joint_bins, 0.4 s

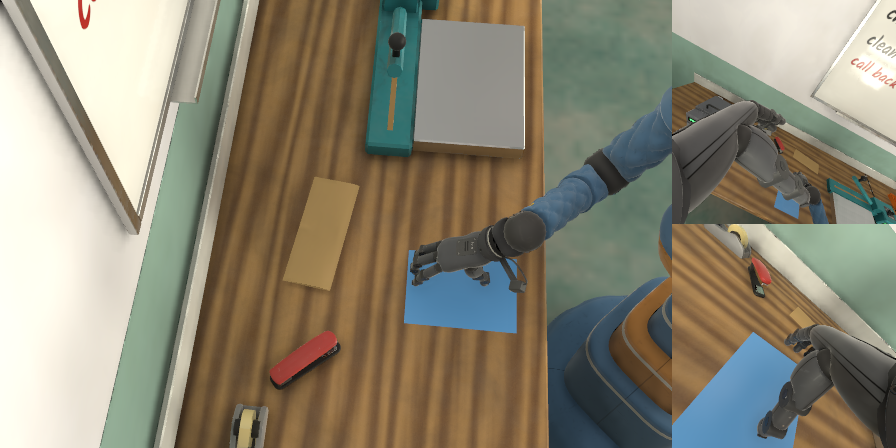R joints 6 15 2 115 -12 -91 43, 452 -380 55, 2 -1 -100, 71 -70 2, 96, tips 16 -19 118, 30 113 120, 6 113 121, -19 114 118. L joints 93 21 -30 95 86 -87 82, 456 18 638, -25 -83 -49, -97 24 9, 96, tips 17 13 122, 29 -106 123, 6 -107 125, -18 -107 121. Torso joints 448. Camera 1002 -20 1515, -28 -36 -89, -78 63 -2

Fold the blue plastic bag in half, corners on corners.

114 122 122 133 119 135 136 253 128 128 128 128 128 128 128 128 128 128 128 128 128 128 128 128 128 128 128 255 128 128 128 128 128 128 128 128 128 128 128 128 128
